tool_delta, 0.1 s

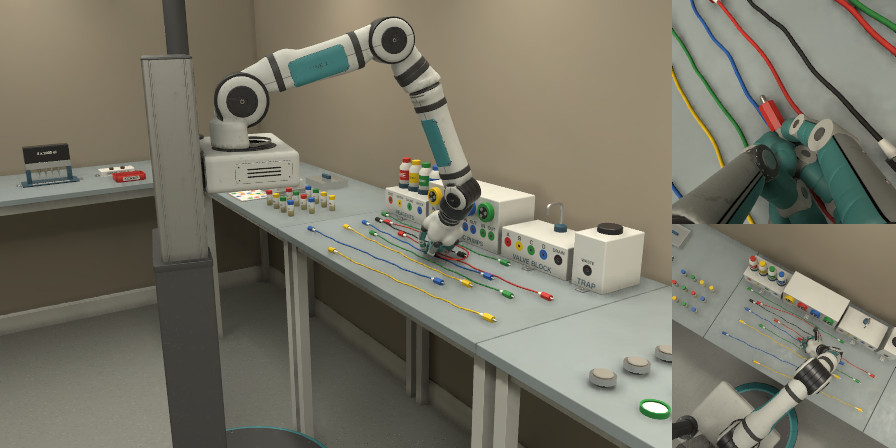R 245 563 1713, -21 77 60, 25 64 -73, 19, tips 0 29 92, 9 -2 148, -4 -9 129, 7 -12 110, -9 -2 148. Base. Camera 578, -1 27 96, 100 3 0

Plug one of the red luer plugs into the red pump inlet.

R500497497500500500504t500498506i495501497m495497494r503498493l504501498
